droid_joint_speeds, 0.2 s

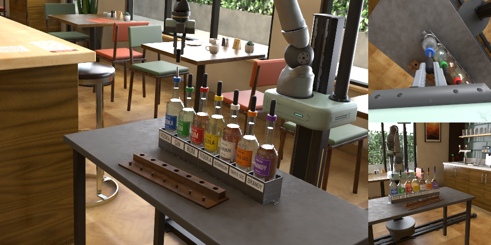R joints 31 18 4 98 -2 64 -79, 479 -230 402, 0 0 -100, -79 61 0, 16. Torso joints 588. Base. Camera 1641 1233 749, -60 -73 -32, -78 62 6

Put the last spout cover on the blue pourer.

[0.00, 0.02, 0.00, 0.02, 0.00, -0.04, 0.01, 1.00, 0.000, 0.000, 0.000, 0.00]
